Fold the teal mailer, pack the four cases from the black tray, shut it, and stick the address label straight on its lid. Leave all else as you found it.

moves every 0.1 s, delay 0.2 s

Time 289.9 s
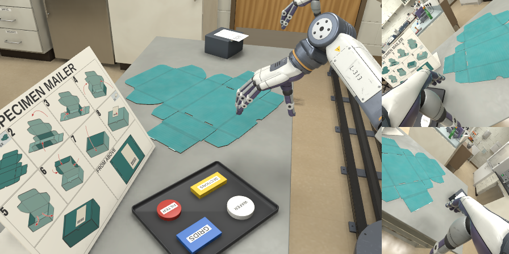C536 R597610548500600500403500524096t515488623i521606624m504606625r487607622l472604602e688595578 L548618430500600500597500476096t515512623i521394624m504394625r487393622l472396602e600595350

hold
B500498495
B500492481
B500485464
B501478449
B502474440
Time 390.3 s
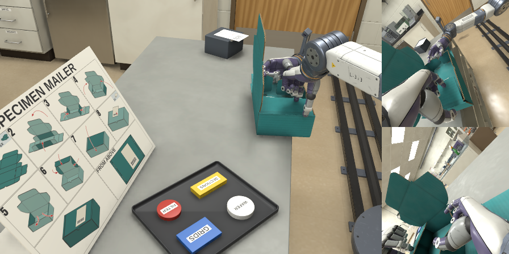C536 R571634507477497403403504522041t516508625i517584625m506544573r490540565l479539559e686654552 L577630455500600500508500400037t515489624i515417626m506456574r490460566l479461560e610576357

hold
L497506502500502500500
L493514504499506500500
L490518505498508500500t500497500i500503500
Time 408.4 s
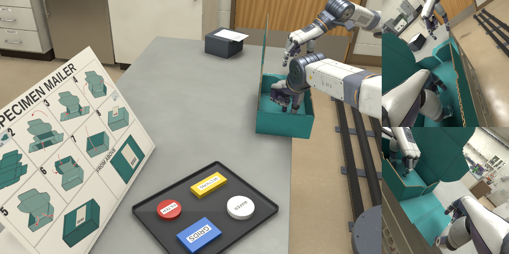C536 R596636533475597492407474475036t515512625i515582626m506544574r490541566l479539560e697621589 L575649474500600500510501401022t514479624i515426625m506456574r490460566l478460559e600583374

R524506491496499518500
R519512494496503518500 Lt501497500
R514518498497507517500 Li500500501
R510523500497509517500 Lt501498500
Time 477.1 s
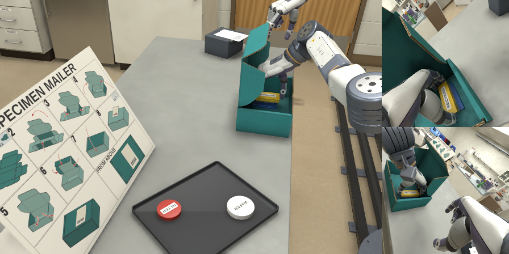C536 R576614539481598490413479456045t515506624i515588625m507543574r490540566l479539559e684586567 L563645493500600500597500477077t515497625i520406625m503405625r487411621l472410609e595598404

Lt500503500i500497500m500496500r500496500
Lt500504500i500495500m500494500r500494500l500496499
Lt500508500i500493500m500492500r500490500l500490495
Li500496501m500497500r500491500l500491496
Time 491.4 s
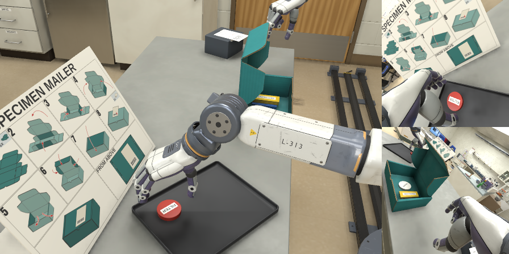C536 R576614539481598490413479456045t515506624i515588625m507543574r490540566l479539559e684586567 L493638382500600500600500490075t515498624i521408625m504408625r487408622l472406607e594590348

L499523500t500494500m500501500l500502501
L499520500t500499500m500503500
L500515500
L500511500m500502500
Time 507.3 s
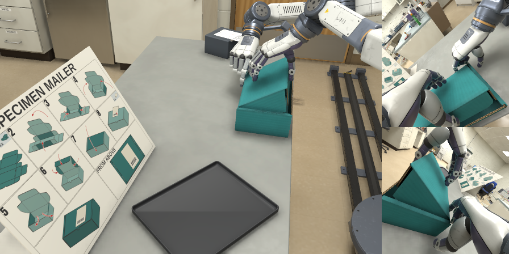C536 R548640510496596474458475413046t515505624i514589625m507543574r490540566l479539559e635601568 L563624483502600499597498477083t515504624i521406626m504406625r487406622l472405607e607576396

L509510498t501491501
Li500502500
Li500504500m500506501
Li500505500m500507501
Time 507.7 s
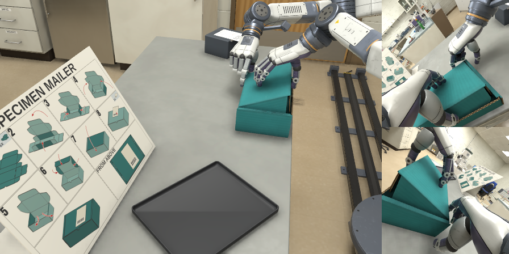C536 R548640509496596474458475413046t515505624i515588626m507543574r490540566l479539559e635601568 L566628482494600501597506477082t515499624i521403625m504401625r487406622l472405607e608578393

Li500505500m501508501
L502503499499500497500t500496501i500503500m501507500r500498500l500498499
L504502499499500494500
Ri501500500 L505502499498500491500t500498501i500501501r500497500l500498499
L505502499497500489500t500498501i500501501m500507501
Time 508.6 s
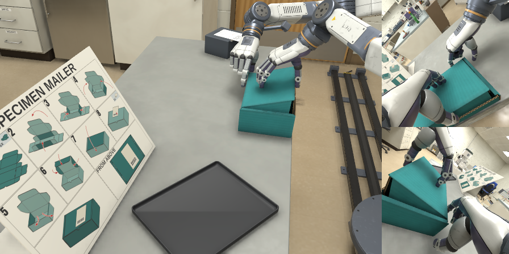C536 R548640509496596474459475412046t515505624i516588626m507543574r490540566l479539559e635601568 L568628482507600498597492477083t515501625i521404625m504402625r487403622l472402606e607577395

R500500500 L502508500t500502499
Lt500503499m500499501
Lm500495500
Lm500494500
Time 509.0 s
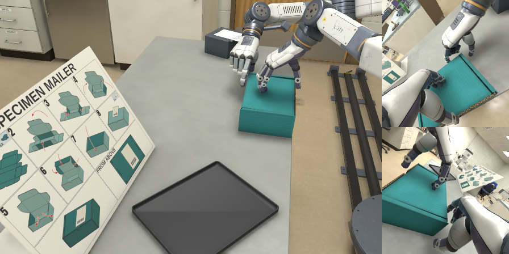C536 R548640509496596474459475412046t515505624i515589626m507543574r490540566l479539559e635601568 L569629482516599496596484477080t515501625i521403625m504409626r487403622l472402606e607578397

Lm500493500
R499497502i500502500 L500501499m500496500r500502500l500502501
R498479508t500505500i500496500r500500499 L499484499t500496501i500503501m500499500
R498460515499501501500t500503500i500497500r499500500e499491505 L498466498500501499500t500491501i500506501m500503500r500504500l500503502e500481499
R501457520499506503500e507483522 L496464495501507500500t501481501i500510501m500508499
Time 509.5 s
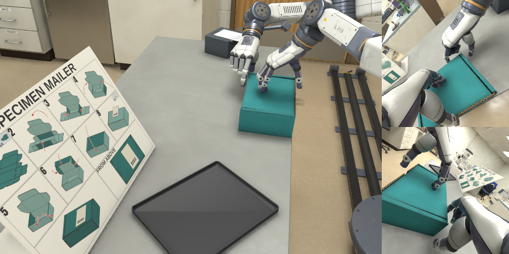C536 R548639510496596474459475412046t515505624i515589626m507543574r490540566l479539559e635600568 L569629481516599496596483477083t515503625i521403625m504406626r487403622l472403606e607577397

R506469522500511504500t500503500i500498500 L495478490501514501500t501480500i500510500m500508499r500505500l500503501
R508481523500515506500t500512500i500490500m500500498r500500498l500500498 L492492486501519501500t500503499i500500499m499500500l500502501
R508489522499518507500t500503500i500497500m500500501r501500500l501500500 L489497485502520501500t499508499i500499499m500500501r500504500l500504502
R510493522498519508500t500502500m500500501 L489500484503520501500i500499499r500503500
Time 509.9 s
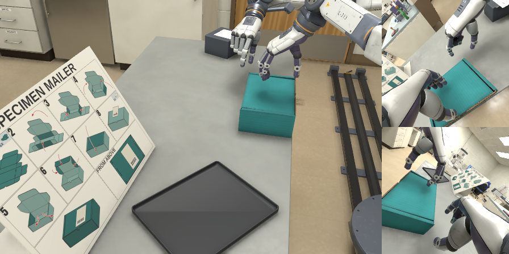C536 R549624518489596474451472417040t515509624i515585626m507543574r489540566l479539560e640595579 L567618479515599495592484465055t516484626i521414626m504414625r487408622l472407608e608573392

R511492522498519508500t500502499i500497499m500500501 L491499485503520502500t500501499i500503500m500503500r500504500l500505501
R511491522499519508500t500503500 L491498484502520502500i500503500
R511493521499520508500t500501500i500498500 L490499484502519502500t500498500i500505500m500504500r500505500l500504500
R510494521499520508500t500499500 L489499484502519502500t499500500i500499500m500501500e506502486
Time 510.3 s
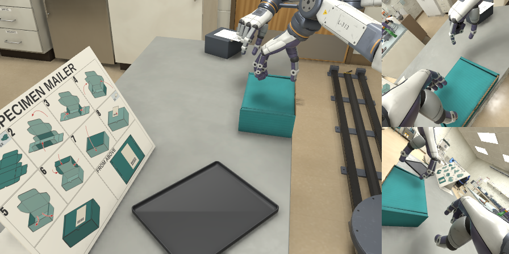C536 R552620527472593478435465433031t515515624i515579625m507543574r491540566l479539559e653595592 L563617472511599494579488440065t515493625i521413625m504414625r487413622l472412609e611575384

R510495521498519507500t500501500i500499500 L490500485502520501500t500493500i500503500m500502500r500505500l500504500
R510496521498519507500t500505499i500494499m500500499r500500499l500500499 L490499484502520501500t500497500i500504500m500504500
R509497521499519508500t500502500i500497500m499500500r499500500l499500500 L490499485503520501500t500497500m500505500r500504500l500504500
R508498521499519508500t500505500i500495500 L490499484503519502500t500496500i500505500m500505500
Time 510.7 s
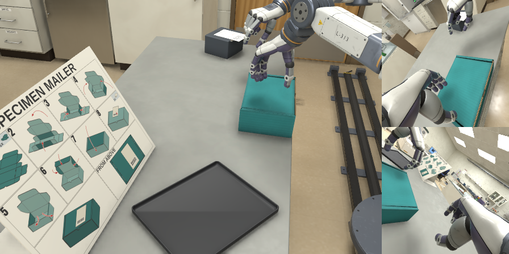C536 R555617536457589486423456453029t515516624i515578625m507543574r491540566l479539559e664596600 L559617466508600494560491420059t515490625i521416626m504416625r487418622l472416609e613577380

R508499522499520508500t500501501i500499501m500500501r500500501l500500501 L490500483502520502500i500505500m500505500r500505500l500504500
R508501522499520508500t500504500i500496500m501500500r500501500l501500500 L491500484502520502500i500505500
R508502522499520508500t500501500i500499500r500500501e514517499 L490499485502520502500t500496500i500505500m500505500r500505500l500504500
R508503522499520508500 L490499485502520501500t500496500
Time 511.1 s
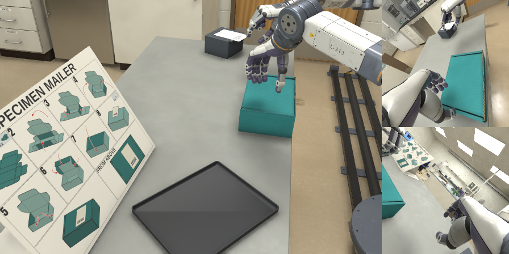C536 R558616545445584498419447476023t515520624i515574626m506543574r490540566l478539560e671603601 L555617459504600496536495407048t515485625i521422625m504423625r487422622l472421609e614580379

R507504522500519508500i500499500m499500500 L490499484502520501500t500496500i500505500m500505500r500504500l500504500
R507505522500520508500t500504499i500494499m499500499r500500499 L490500484502520502500t500495500i500503500
R507506522499520508500t500503500i500497500m499500500 L491499485502518502500t500494499i500503499
R507507522499520508500t500506499i500494499 L494499491501512501500t501488498i500506499m500503499
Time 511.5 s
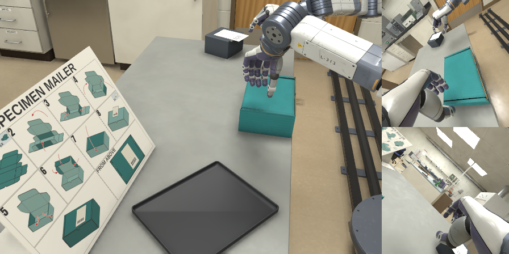C536 R561617555438577512422437499021t515522624i515572625m506543574r490540567l479539559e676610600 L551616453502600499508499400038t515481625i521428625m504428625r487427622l472425609e613582382

R507507522499520508500t500502501i500499501 Lt500499500i501500500m500500499
R507506521500520507500t500505499i500494499 Li500498501m500499500
R507507521499520507500t500501501i500499501e498516489
R506507522499520508500t500505499i500494498 L500500499i500499500
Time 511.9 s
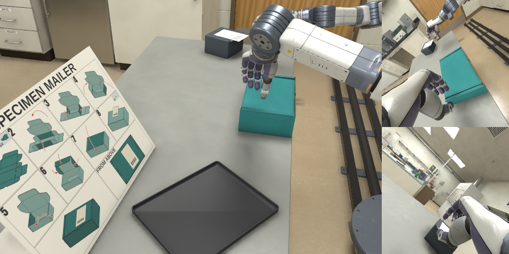C536 R564619564435570528432429520014t515526624i515568625m506543574r490540566l479539559e678618595 L549616450500600500494500400028t516474624i521431625m504430625r487428622l472426609e612582384

R506507521500518507500t500500501i500501500
R504504513500512504500
Ri499502501
hold
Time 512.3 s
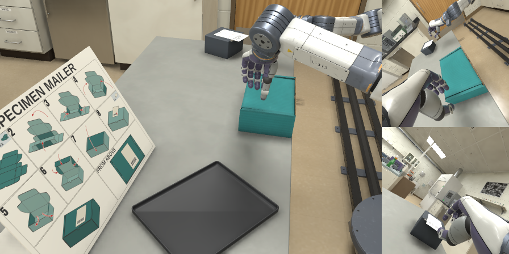C536 R567622574438565544447424537009t515529624i516564625m506543574r490540566l479539559e677623592 L549616450500600500494500400033t515477624i521429625m504429625r487428622l472426609e612582384

hold
hold
R495510504504500505500
R491520508508501511500
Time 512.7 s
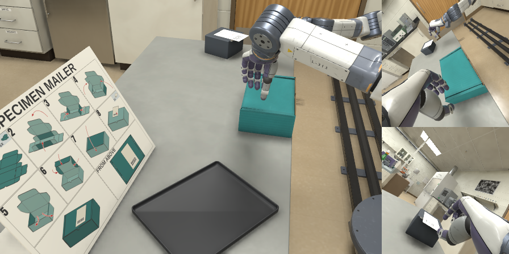C536 R567622574438564545448424538011t515528625i515566626m506543574r490540566l479539559e677624591 L549616450500600500494500400033t515477624i521429625m504429625r487428622l472426609e612582384

R489527510510501514500
R488526510510500513500
R483520513508499509500
R477513517504500505500e488500494
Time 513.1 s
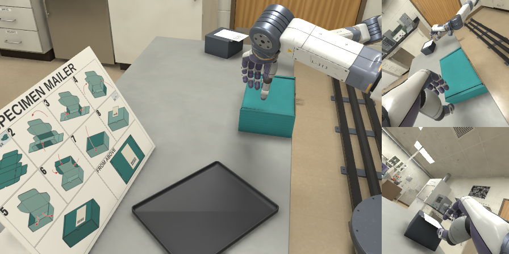C536 R562630578430548553462412529011t515528625i515566626m506543574r490540566l479539559e678629588 L549616450500600500494500400033t515477624i521429625m504429625r487428622l472426609e612582384

R478505517
R484502512
R493500506
R498499503
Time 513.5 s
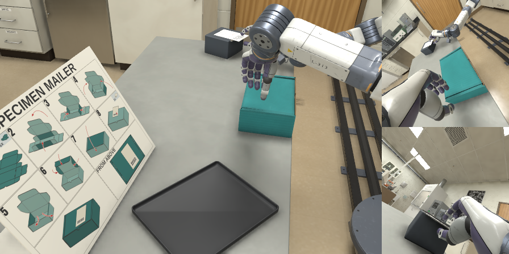C536 R554633584428543554466410526011t515528625i515566626m506543574r490540566l479539559e674628585 L549616450500600500494500400033t515477624i521429625m504429625r487428622l472426609e612581384

hold
Rt500506500i501494500
hold
Rt500506500i501494500
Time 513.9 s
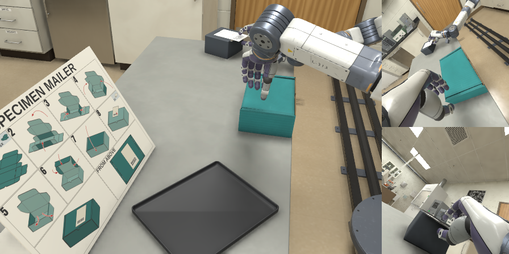C536 R553633585428543554466410526010t515529625i515565626m506543574r490540566l479539559e673628585 L549616450500600500494500400033t515477624i521429625m504429625r487428622l472426609e612582384

Rt499505500i500494500
Rt499505500i500495500
Rt500505500i501494500
Rt500506500i501494500
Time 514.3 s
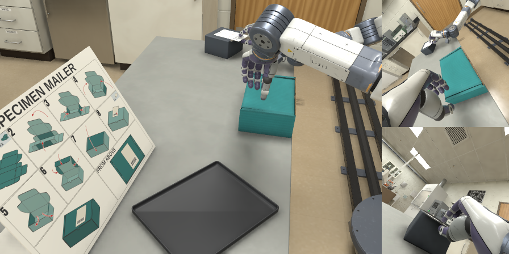C536 R553633585428543554466410526000t515536625i516557626m506543574r490540566l479539559e673628585 L549616450500600500494500400033t515477624i521429625m504429625r487428622l472426609e612582384

Rt500502499i500496499
Rt501505498i501495498m501500499r500500499l500500499
Ri501495498m501500497r500500497l500500498
Rl500500497
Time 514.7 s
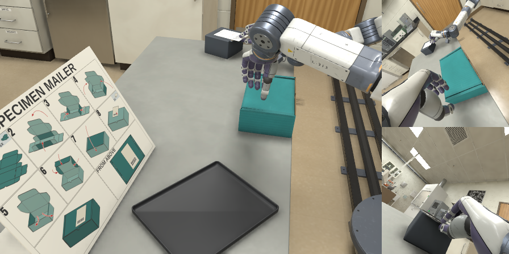C536 R553633585428543554466409526000t515539625i516554626m506543574r490540565l479539559e673628585 L549616450500600500494500400033t515477624i521429625m504429625r487428622l472426609e612581384

Rm500500497r500500497
Rt500503499m500500497r500501498l500501498
hold
Rr500501499
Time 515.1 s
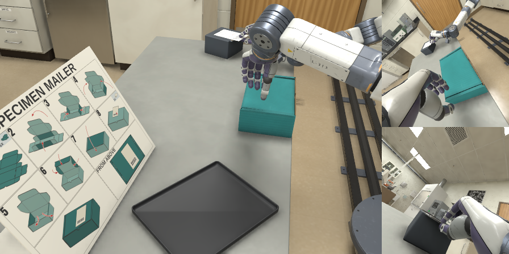C536 R553633585428542554466409526000t515540624i517554626m506543570r490540562l478539556e673628585 L549616450500600500494500400033t515477624i521429625m504429625r487428622l472426609e612582384

hold
R500495499
R500486499
R501474499
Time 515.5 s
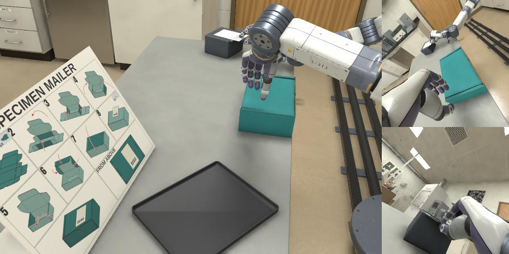C536 R553633585428543554466410526000t515540624i517554626m507543569r490541561l478540555e673628585 L549616450500600500494500400033t515477624i521429625m504429625r487428622l472426609e612582384

R503465498
R504459496t500503499e498488510
R504459495e496487510 L500500500
R504466487501498500500
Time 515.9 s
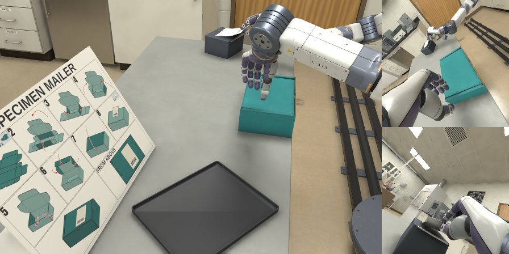C536 R554620584428543554466410526000t515540624i517553625m507543568r490541561l478540555e673625588 L549616450500600500494500400033t515477624i521429625m504429625r487428622l472426609e612582384

R505477474500496500500
R507487459500494500500
R508494449500493500500e493508489
R508498444500493500500e492510486
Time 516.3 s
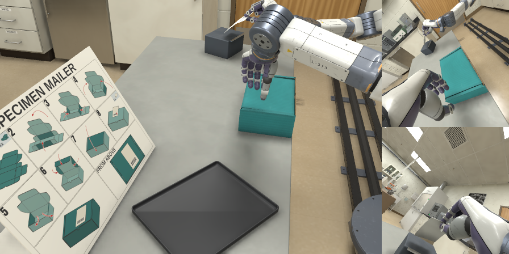C536 R557610574425543551465410524000t515541624i517553625m507543568r490541561l478540555e671624589 L549616450500600500494500400033t515477624i521429625m504429625r487428622l472426609e612582384

R508499444500493501500e490511484
R508500444500492500500e490512482
R509500444500492500500e489512480
R509499444500492500500e488512478
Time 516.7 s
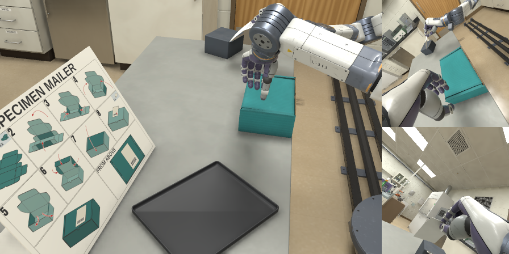C536 R560609551420542543463409520000t515541624i517553625m507543568r490541561l478540555e667628582 L549616450500600500494500400033t515477624i521429625m504429625r487428622l472426609e612582384

R508500443500492500500e487512476
R508499444500492500500e486511474
R508499444500492500500e486510473
R508499443500492500500e486509471
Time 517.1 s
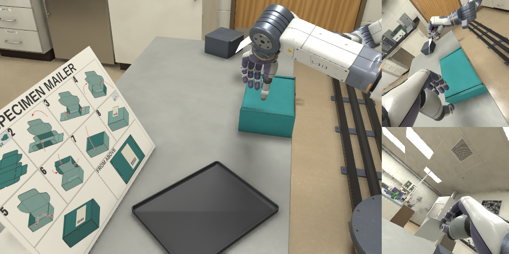C536 R564609528416542534461409516000t515541624i517553625m507543568r490541561l478540555e663633573 L549616450500600500494500400033t515477624i521429625m504429625r487428622l472426609e612582384

R508499444500493500500e486508470
R507500445500493500500e486508469
R505501448500493500500e488507470
R502503452500494500500e489505470
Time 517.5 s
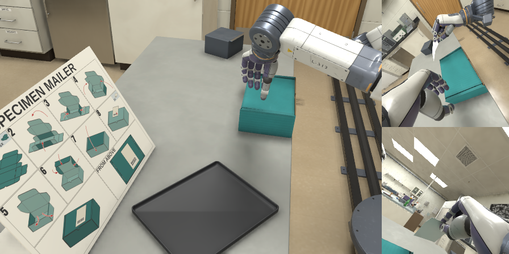C536 R567608505413542525459409512000t515541624i517553625m507543568r490541561l478540555e657636560 L549616450500600500494500400033t515477624i521429625m504429625r487428622l472426609e612582384

R498505457e489504469
R495508462e490503469
R493508465e490502469
R494506474
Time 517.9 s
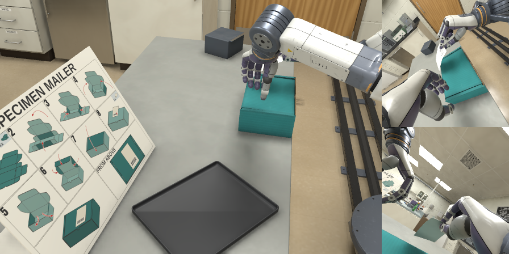C536 R567610487412542521459409510000t515541624i517553625m507543568r490541561l478540555e653638547 L549616450500600500494500400033t515477624i521429625m504429625r487428622l472426609e612582384

R497503487
R499501497
hold
hold
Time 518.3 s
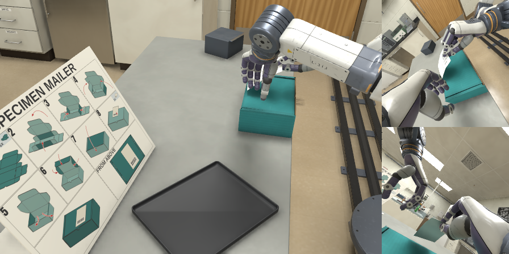C536 R566612480412542521459409510000t515541624i517553625m507543568r490541561l478540555e651638541 L549616450500600500494500400033t515477624i521429625m504429625r487428622l472426609e612582384

R502508499 L499502509
R505515498t501503499 L499504518
R507519498 L499505523e495499514
R508519499 L499505524e495497514
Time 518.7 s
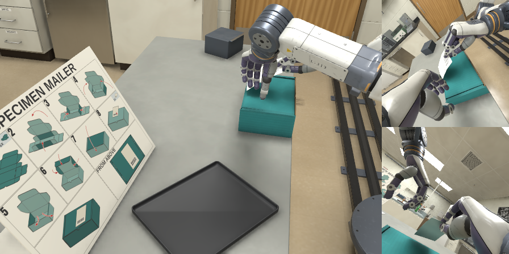C536 R567615479412542521459409509000t515541624i517553625m507543568r490541561l478540555e652640541 L549617453500600500495500400033t515477625i521429625m504429625r487428622l472426609e611582386

R508519498 L499504523
R508519498 L500505523
R508518498 L500505522
R507517499e507503502 L499505521
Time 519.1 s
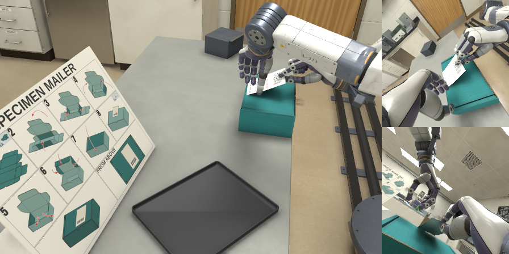C536 R570623479412542521459409510000t515541624i517553625m507543568r490541561l478540555e656643541 L548618463500600500494500400033t515477625i521429625m504429625r487428622l472426609e609581392

R506517498e506502502 L499503514
R505515499
R503509499
R501503499
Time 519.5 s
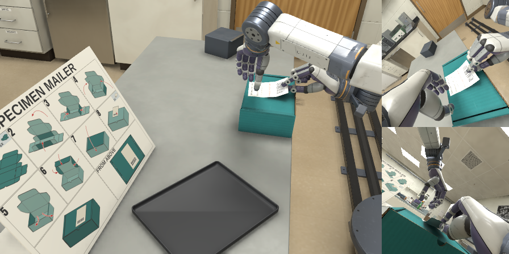C536 R572629478412542521459409510000t515541624i517553625m507543568r490541561l478540555e659644542 L548620469500600500495500400033t515477625i521429625m504429625r487428622l472426609e607582396

hold
hold
hold
R499500497500503500500
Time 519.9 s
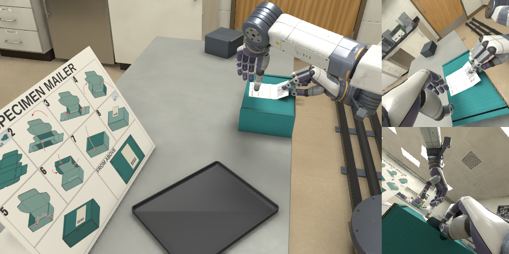C536 R573630478412542521459409510000t515541624i517553625m507543568r490541561l478540555e659644542 L548620468500600500495500400033t515477625i521429625m504429625r487428622l472426609e607582396

R499500495500505500500
R499500495500504500500
R500500498500502500500
R500500500
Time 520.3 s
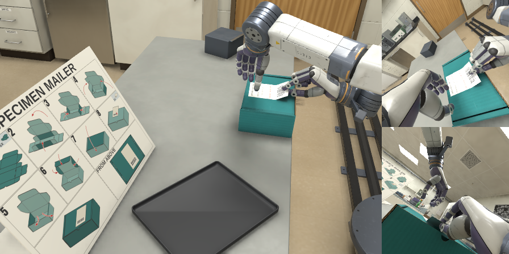C536 R572630477413542525459409511000t515541624i517553625m507543568r490541561l478540555e658644538 L548620468500600500495500400033t515477625i521429625m504429625r487428622l472426609e607582396

hold
hold
L504508517
L507516533
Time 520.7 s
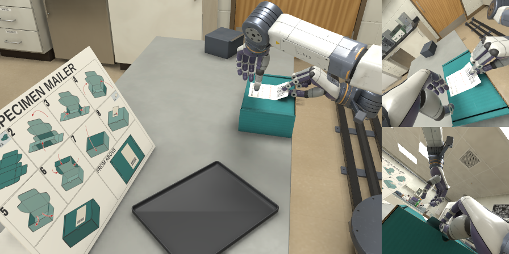C536 R572630477413542525459409512000t515541624i517553625m507543568r490541561l478540555e659644537 L548620468500600500495500400033t515477625i521429625m504429625r487428622l472426609e608582396

L508524539
L506525532
L504521518
L501513506
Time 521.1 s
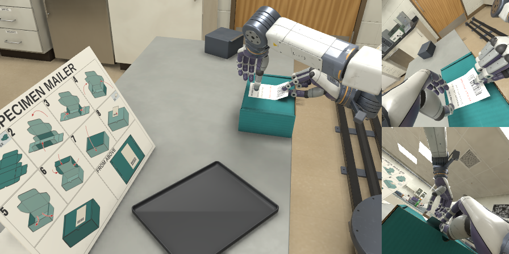C536 R572630477413542525459409512000t515541624i517553625m507543568r490541561l478540555e659644537 L551628482500600500494500400033t515477625i521429625m504429625r487428622l472426609e606586404

L500508500
L500507500
hold
L500506499
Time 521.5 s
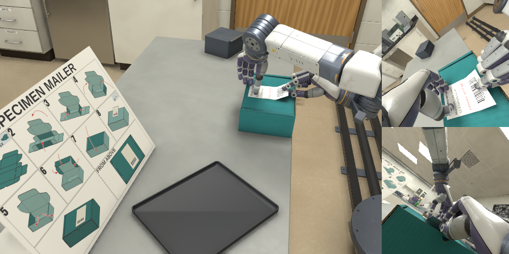C536 R572630477413542525459409512000t515540624i517553625m507543568r490541561l478540555e658644537 L551631483500600500495500400033t515478624i521429625m504429625r487428622l472426609e607588405

L500499499
L502493499
L516490496e502495481
L529492492
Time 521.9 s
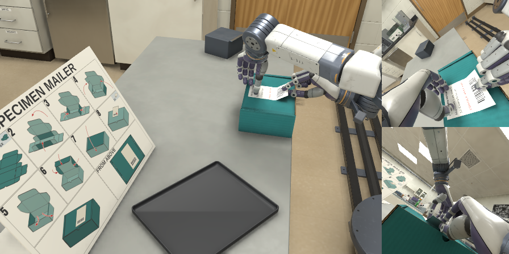C536 R572630477413542525459409512000t515540624i517553625m507543568r490541561l478540555e658644537 L551630483500600500494500400033t515478624i521429625m504429625r487428622l472426609e607587405

L524501493
L510507497
L501509500
L499508500
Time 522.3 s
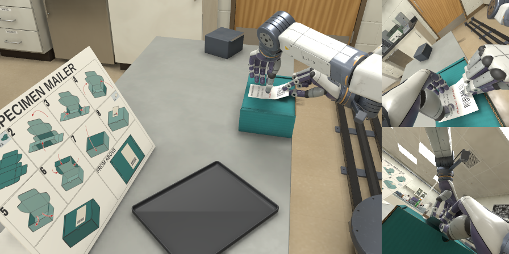C536 R572630476413542525459409512000t515540624i517553625m507543568r490541561l478540555e659644537 L559630481500600500495500400034t515478625i521429625m504429625r487428622l472426609e608588397

L500506500
L500506500
hold
hold
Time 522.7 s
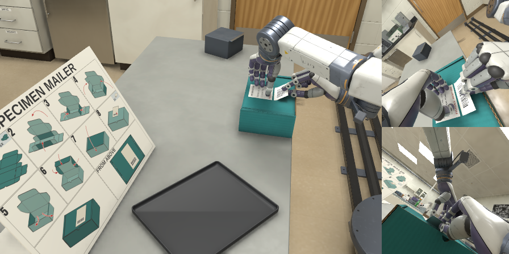C536 R572630477413542525459409512000t515540624i517553625m507543568r490541561l478540555e659644537 L559631481500600500495500400034t515478624i521429625m504429625r487428622l472426609e608589397

R500498500t500502500i500498500
R499497500t499500500i500499500 Lt500499500
R499497500t500498500i500502500
R499497500t500501500i500500499
R499497500t500499500i500503500
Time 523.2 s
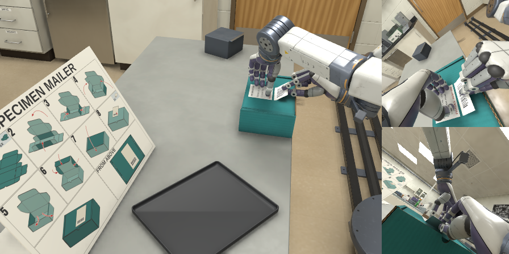C536 R572629477413542525459409512000t515538625i517552625m507543568r490541561l478540555e658644537 L559631481500600500495500400034t515478624i521429625m504429625r487428622l472426609e608589397

R499497500t500501499i500501500
R499497500t500492499i499510500m500500502r500500502l500500501 Lt499499500m499499501
R499497500500500499500t500491499m500500504l500500502
R499497500499500495500t500491499m500500504
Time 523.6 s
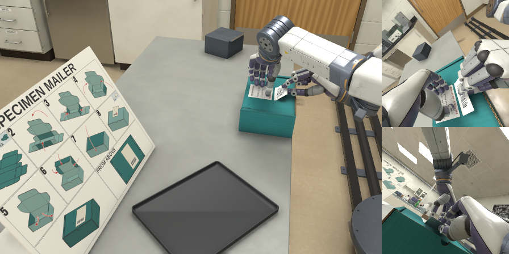C536 R572628477413542525459409512000t515535625i517555625m507543569r490541562l478540555e658644537 L559631481500600500495500400034t515478624i521429625m504429625r487428622l472426609e608589397

R499498500497500489500i499504500r500500502l500500502 Lt500498499m500499501
R498498500496500486500m500500502r500500502
R499498500496500486500t500499499i499503500r500500502 Lt500498500
R504499499498500491500l501500501e498500496
